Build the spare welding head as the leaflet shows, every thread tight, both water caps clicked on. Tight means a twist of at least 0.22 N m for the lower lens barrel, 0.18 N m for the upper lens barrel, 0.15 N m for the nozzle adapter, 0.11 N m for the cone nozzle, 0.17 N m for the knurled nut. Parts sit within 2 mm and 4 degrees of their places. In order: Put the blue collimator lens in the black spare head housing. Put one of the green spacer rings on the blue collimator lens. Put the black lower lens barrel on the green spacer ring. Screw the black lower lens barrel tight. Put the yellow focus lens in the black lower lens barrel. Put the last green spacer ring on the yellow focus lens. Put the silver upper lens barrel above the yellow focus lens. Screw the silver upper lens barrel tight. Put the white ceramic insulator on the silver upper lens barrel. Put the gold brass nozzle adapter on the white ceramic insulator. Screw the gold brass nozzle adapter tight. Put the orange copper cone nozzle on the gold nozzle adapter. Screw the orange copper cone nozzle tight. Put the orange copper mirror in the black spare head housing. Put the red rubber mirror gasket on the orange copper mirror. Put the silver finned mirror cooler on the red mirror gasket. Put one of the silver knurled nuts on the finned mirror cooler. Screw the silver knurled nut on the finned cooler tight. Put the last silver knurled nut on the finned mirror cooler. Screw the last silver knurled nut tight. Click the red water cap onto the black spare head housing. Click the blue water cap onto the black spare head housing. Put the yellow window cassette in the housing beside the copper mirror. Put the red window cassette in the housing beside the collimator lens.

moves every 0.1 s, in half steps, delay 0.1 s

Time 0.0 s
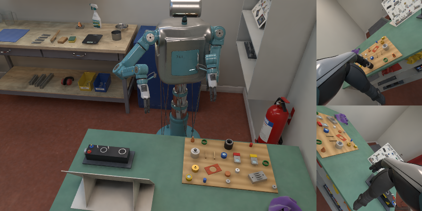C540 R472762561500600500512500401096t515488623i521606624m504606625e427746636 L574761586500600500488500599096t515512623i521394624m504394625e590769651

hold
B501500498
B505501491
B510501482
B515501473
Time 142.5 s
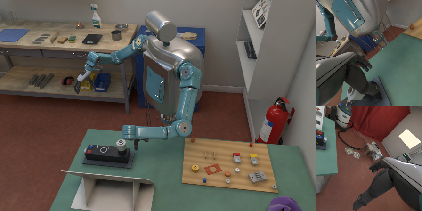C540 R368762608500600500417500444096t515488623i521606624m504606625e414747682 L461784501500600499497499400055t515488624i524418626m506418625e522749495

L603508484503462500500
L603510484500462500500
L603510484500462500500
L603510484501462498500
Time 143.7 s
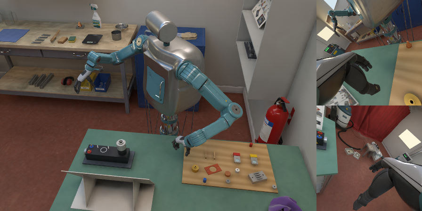C540 R368762608500600500417500444096t515488623i521606624m504606625e414747682 L525789491499600500572501431055t515488624i524418626m506418625e591742519

L607512487501462498500e527508579
L607514487501462498500
L605514485501460498500
L605512485501460498500
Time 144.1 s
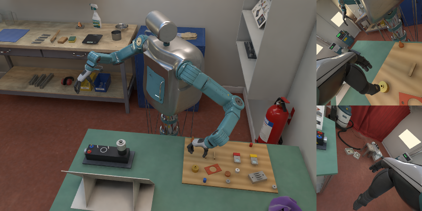C540 R368762608500600500417500444096t515488623i521606624m504606625e414747682 L547791488499600500588501453055t515488624i524418626m506418625e598743536

L605512485501462498500
L604512487501462498500
L604512487500462497500
L603510484498462499500
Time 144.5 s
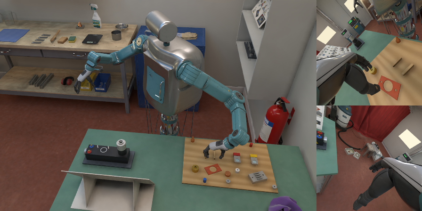C540 R368762608500600500417500444096t515488623i521606624m504606625e414747682 L570793484499600501598501480055t515488624i524418626m506418625e600742545

L605512485500464500500
L605516485501466498500
L594524487500464497500
L575532488500464497500
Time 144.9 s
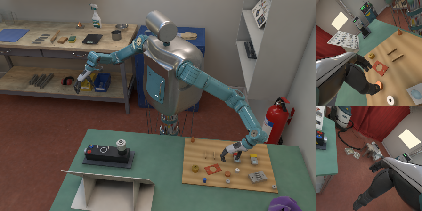C540 R368762608500600500417500444096t515488623i521606624m504606625e414747682 L592795481499600500600501507055t515488624i524418626m506418625e601740546

L548532494501470498500
L522528497501478498500
L507518498498486499500
hold
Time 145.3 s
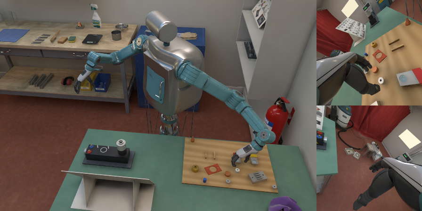C540 R368762608500600500417500444096t515488623i521606624m504606625e414747682 L604801479500600501596500529055t515488624i524418626m506418625e600742546

hold
hold
hold
L499500502
hold
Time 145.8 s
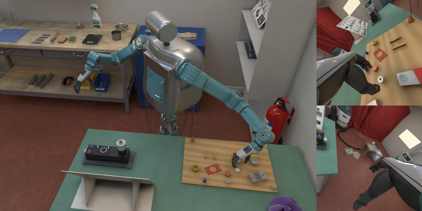C540 R368762608500600500417500444096t515488623i521606624m504606625e414747681 L604802479500600500595500532055t515488624i524418626m506418625e600742546

L499500502
hold
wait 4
L498520499t500494500i500505500m500506500
L497540498t500489500i500511500m500511500
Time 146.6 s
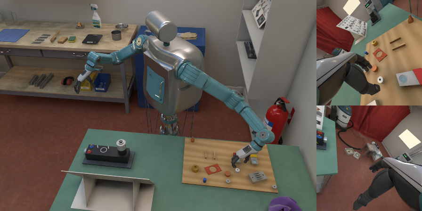C540 R368762608500600500417500444096t515488623i521606624m504606625e414747681 L603802480500600500595500532055t515488624i524418626m506418625e600742547

L497552498t500492500i500508500m500509500
L498550496t500494499i500503499m500503499
L498540499t500501500i500503500m500502500
L500526500t500497500i500504500m500503500
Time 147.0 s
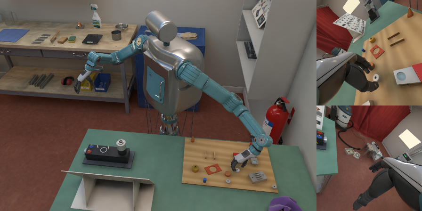C540 R368762608500600500417500444096t515488623i521606624m504606625e414747681 L603812479500600500595500532037t515479624i524427626m506427625e597746544

L500512500
L500504500t500495499i500502499m500502499
Lt501486497i499506498m500506498
Lt500499500i500501500m500501500
